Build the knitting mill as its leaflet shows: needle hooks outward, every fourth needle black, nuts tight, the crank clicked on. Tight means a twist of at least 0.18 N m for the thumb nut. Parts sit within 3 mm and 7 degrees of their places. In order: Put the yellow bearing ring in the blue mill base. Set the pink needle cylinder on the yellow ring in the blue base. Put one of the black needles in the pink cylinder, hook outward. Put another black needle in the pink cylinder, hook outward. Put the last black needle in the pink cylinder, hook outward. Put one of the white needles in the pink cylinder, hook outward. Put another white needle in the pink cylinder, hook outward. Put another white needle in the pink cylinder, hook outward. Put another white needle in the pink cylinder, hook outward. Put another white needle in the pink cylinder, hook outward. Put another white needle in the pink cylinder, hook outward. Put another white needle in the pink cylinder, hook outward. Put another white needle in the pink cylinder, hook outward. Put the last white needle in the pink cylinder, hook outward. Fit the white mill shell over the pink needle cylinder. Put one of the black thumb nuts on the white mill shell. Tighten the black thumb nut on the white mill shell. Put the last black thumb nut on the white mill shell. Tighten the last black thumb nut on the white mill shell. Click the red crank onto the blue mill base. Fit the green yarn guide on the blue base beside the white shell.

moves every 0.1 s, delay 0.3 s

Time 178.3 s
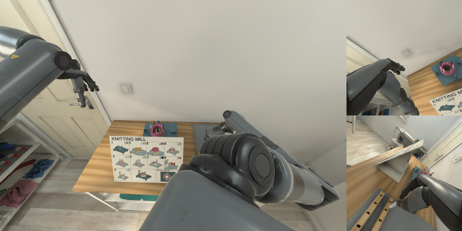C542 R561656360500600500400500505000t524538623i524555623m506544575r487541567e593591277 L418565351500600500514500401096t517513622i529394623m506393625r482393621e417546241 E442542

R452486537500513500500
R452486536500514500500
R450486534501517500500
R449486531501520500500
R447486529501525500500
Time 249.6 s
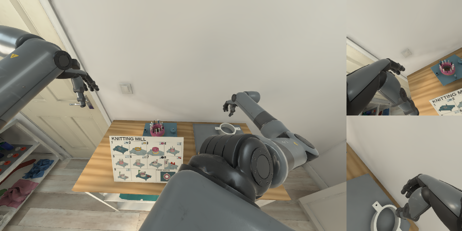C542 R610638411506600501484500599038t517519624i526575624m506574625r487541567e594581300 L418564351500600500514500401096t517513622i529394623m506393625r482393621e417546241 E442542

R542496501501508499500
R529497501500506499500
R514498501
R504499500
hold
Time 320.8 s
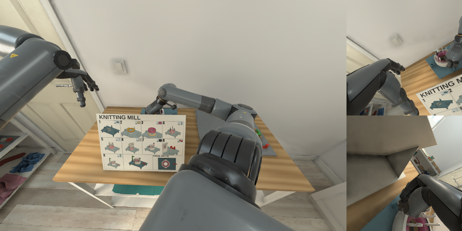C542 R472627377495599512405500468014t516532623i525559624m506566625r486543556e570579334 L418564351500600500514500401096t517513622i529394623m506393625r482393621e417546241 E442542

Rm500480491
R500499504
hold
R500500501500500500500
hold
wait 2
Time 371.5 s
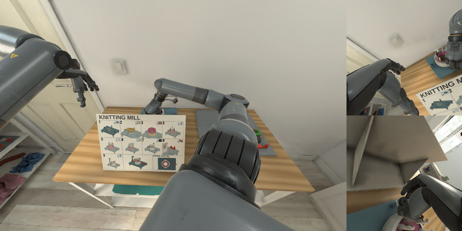C542 R472627378489599509436500423028t517525623i526570624m506570624r487540566e560572341 L418564351500600500514500401096t517513622i529394623m506393625r482393621e418546241 E442542

Rt499494502r500500502
hold
Rt500499500
hold
Rt500501499
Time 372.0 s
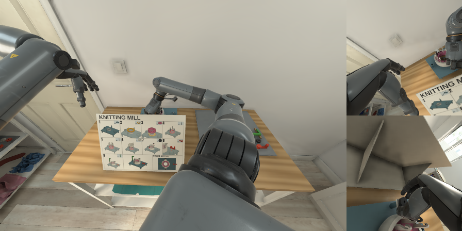C542 R472626378488599509437500422033t517522624i526571624m506571624r487540567e559573342 L418564351500600500514500401096t517513622i529394623m506393625r482393621e417546241 E442542

Rt500507499i500496500m500496500
R500500499t500506500
Rt500504500i500496500m500496500
Rt500498500i500496500m500496500
Ri500496500m500496500
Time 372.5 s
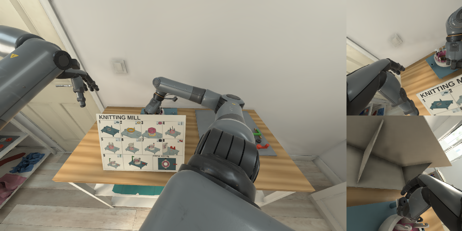C542 R472626378489599509437500422026t516525623i525569624m506568624r487540567e559573342 L418564351500600500514500401096t517513622i529394623m506393625r482393621e417546241 E442542

Ri500496500m500496500
Ri500496500m500496500
Ri500496500m500496500
Ri500496500m500501500
Rt500502500i500501500m500499500
Rt501514497i500495498m500494497r500500498
Rt503525493i499489496m500488495r500500497
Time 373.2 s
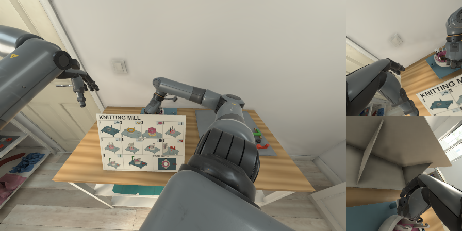C542 R472626378489599509437500422022t516523623i525562625m506563625r487540567e559573342 L418564351500600500514500401096t517513622i529394623m506393625r482393621e417546241 E442542

hold
Rt502522493i499488496m500488495r500500497
Rr500500497
Rr500500497
R500500500500503500500r500500497
R500500500500507499500
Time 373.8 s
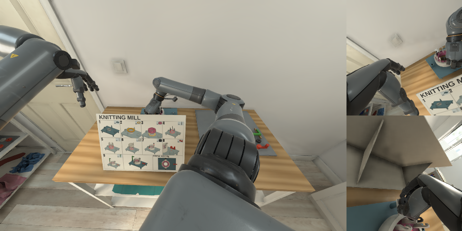C542 R472627378489599509437500422017t517527623i525561624m506561624r487540562e559573342 L418564351500600500514500401096t517513622i529394623m506393625r482393621e417546241 E442542

R500500500500511500500r500501497
R500500500500512500500e511492496
R499499500500512500500t503523493m500487495
R499500500500513500500t503526491i499487495m500485493r500501499
R499500500500513500500t503525492m500486494r500501499
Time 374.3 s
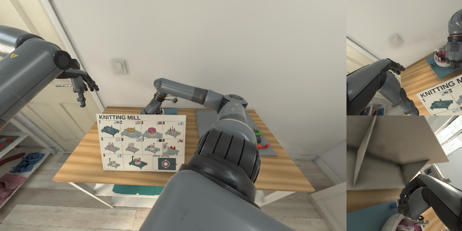C542 R472627378491599510425500434017t516527623i525560624m506562624r487541558e562571341 L418564351500600500514500401096t517513622i529394623m506393625r482393621e417546241 E442542

R500500500500512500500t503522493i499489497m500488495r500501499
R500500501500512500500r500501499
R500500501500512500500
R500500500500512500500t503525492i499488495m500486494
R500500501500513500500t504528490i499486494m500485493
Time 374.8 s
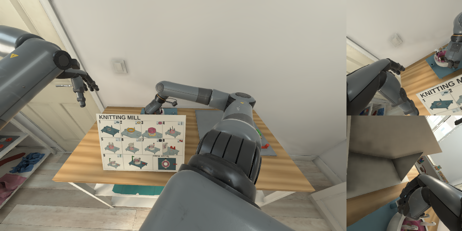C542 R471626378493599512413500451017t516527623i525560625m506561625r486542557e567569339 L418564351500600500514500401096t517513622i529394623m506393625r482393621e417546241 E442542

R500500501500513500500t504531488i499485494m500483492
R500500501501512500500
R500500501501509500500
R500500501500505500500i499485494
hold
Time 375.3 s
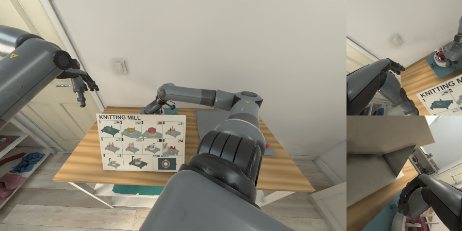C542 R471626378496599513403500474016t516528623i525560624m506561625r486543556e571566337 L418564351500600500514500401096t517513622i529394623m506393625r482393621e417546241 E442542

hold
R501500501501496500500t503524492i499489496m500487494
R501500501501492500500t501508498i500496499m500495498e496500503
R501500501500488500500t500499500i500501500m500501500
R501500501500485500500t499499500i500501500
